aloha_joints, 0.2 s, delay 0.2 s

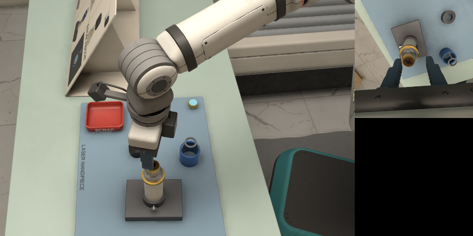R joints -45 53 53 0 74 -142, 563 498 188, 0 0 -100, 12 -99 0, 42. Torso joints 557. Camera 403 920 880, 16 -59 -79, -96 -29 3
[-0.782, 0.925, 0.930, -0.004, 1.288, -2.476, 0.38, 0.557]

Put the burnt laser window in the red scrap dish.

[-0.799, 0.935, 0.917, -0.001, 1.290, -2.460, 0.38, 0.558]
